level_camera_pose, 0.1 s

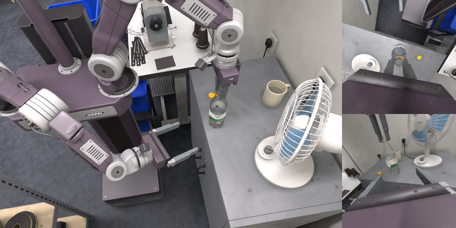R -16 713 364, 83 26 48, 50 0 -86, 110. L 114 615 483, 1 100 1, -20 -1 98, 26. Camera 855, -8 83 55, 100 9 0
R496678341583526548550500414110 L529654371501600501480499598026

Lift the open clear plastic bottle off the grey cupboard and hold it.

R499679343584526548550500413110 L521654361500600500478500598021
